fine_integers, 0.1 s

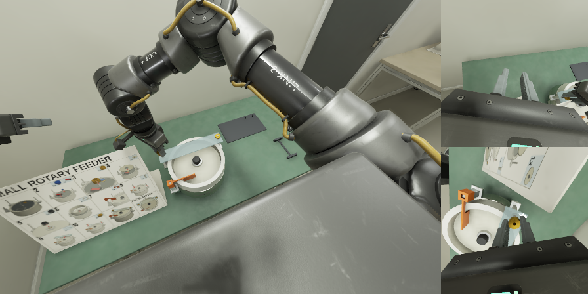R 486 67 994, 0 0 -100, 82 57 0, 24. L 589 329 1168, 67 -28 -68, -39 -92 0, 27. Base. Camera 115 -28 1477, 51 -22 -83, -40 -92 0
48607,6729,99422,-14461,-27838,-21,2351,58874,32950,116823,26944,-5435,11704,2664,0,0,0

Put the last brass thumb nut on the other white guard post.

48625,6754,98604,-14466,-27835,-27,0,58896,32924,116823,26945,-5436,11702,2664,-1,-1,-1
